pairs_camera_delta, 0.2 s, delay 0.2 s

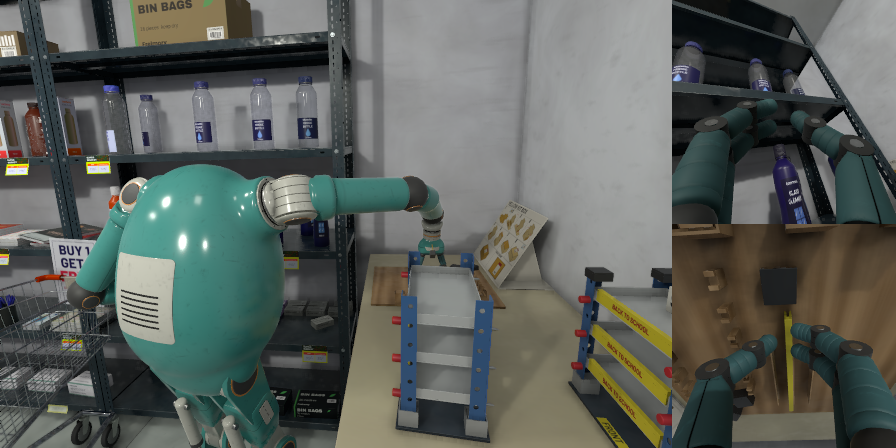R 339 185 1344, 5 94 34, -99 1 13, 13, tips 0 -15 146, 12 15 147, -12 14 147. L -417 -48 1325, 42 -89 15, 85 33 -41, 13, tips 0 15 145, 12 -15 146, -12 -15 146. Base. Camera 539, -3 -98 -21

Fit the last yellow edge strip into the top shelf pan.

R: position x=-1 y=+5 z=+3 rotation rx=+0.1 ry=+0.2 rz=+0.0 grip=+1 thumb thumb_x=+0 thumb_y=+1 thumb_z=+0 index index_x=+0 index_y=+0 index_z=+0 middle middle_x=+0 middle_y=+0 middle_z=+0 | L: position x=+0 y=+0 z=+0 thumb thumb_x=+0 thumb_y=-1 thumb_z=+0 index index_x=+0 index_y=+0 index_z=+0 middle middle_x=+0 middle_y=+0 middle_z=+0 | base forward=+0 left=+0 turn_left=+0.0
